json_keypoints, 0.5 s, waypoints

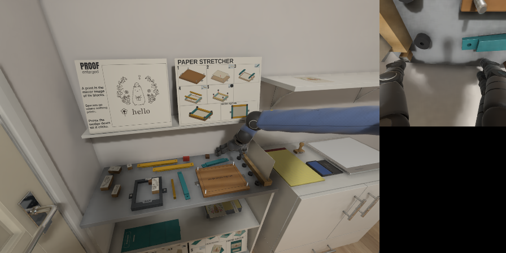R 838 -502 38, 57 -14 -81, 16 99 -5, 152, tips 0 -92 177, 15 91 178, -15 90 178. Base. Head -16 28. Camera 143 -32 643, 85 -23 -47, -27 -96 0
{"arm": {"points": [770.0, -485.1, 135.5, 824.1, -586.4, 42.7, 852.1, -416.7, 33.6], "thumb": [0.0, -91.7, 176.9], "index": [15.2, 90.6, 178.4], "middle": [-15.2, 90.4, 178.4]}, "base": [0.0, 0.0, 0.000], "head": [-0.271, 0.485]}

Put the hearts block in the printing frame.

{"arm": {"points": [769.5, -485.3, 133.3, 823.6, -586.6, 40.4, 851.7, -416.8, 31.4], "thumb": [0.0, -91.9, 176.8], "index": [15.2, 90.5, 178.4], "middle": [-15.2, 90.3, 178.4]}}
